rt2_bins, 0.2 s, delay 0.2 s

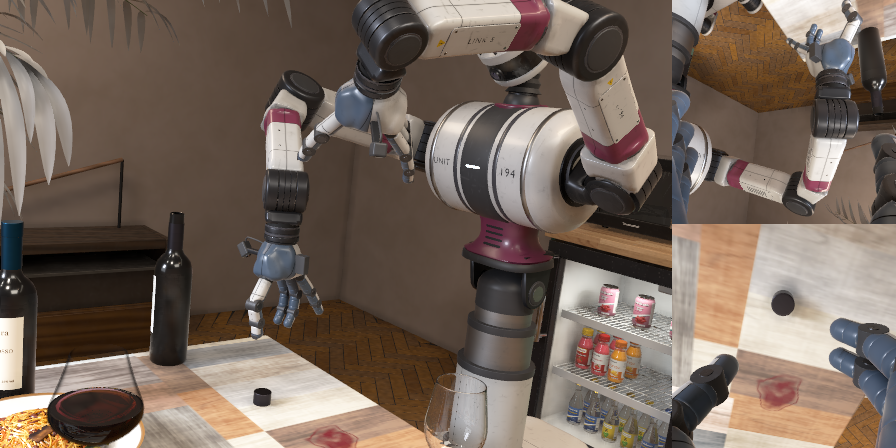R 556 -70 151, 0 0 -100, -94 -34 0, 67, tips 0 -43 145, 23 41 147, 0 41 147, -23 102 129. L 569 128 464, -37 -61 -70, 85 -52 0, 126, tips 0 76 145, 23 -74 147, 0 -74 147, -23 -74 147. Camera 1203 913 540, -60 -78 -17, -80 59 10

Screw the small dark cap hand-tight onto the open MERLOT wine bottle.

0 128 128 108 128 128 128 120 128 128 128 128 128 128 128 128 128 128 128 128 129 128 109 127 130 128 0 128 128 128 128 128 128 128 128 128 128 128 128
